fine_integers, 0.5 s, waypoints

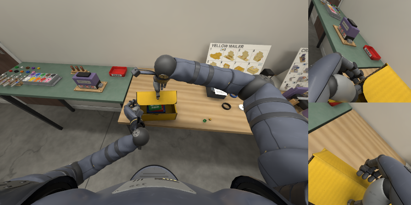R 501 -17 1050, -12 0 -99, 99 5 -12, 53, tips 15 12 124, 21 80 125, 4 80 125, -13 81 122, -27 82 109. L 485 96 990, 91 -29 -30, -31 -95 -1, 0, tips 16 -41 123, 22 -55 124, 5 -55 124, -12 -53 120, -27 -54 110. Base. Head 0 52. Camera 124 0 1448, 62 0 -79, 0 -100 0
50096,-1660,105024,-21092,-22088,1295,5268,1490,1232,12444,2069,7952,12529,388,8048,12514,-1259,8070,12175,-2715,8230,10912,48465,9613,99011,23667,-3774,17391,0,1587,-4149,12257,2174,-5488,12442,455,-5480,12422,-1211,-5257,12010,-2747,-5386,10954,0,0,0,2,9088

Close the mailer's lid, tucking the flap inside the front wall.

50641,-1696,103616,-22488,-23572,-2111,4010,1587,2186,12420,2066,7405,12531,387,7768,12514,-1257,7409,12176,-2713,7646,10909,48599,9495,98649,23741,-3856,17206,0,1734,-6774,10857,1998,-3822,11696,401,-4829,12113,-1175,-5157,11978,-2756,-5441,10956,6,0,2,-6,9085
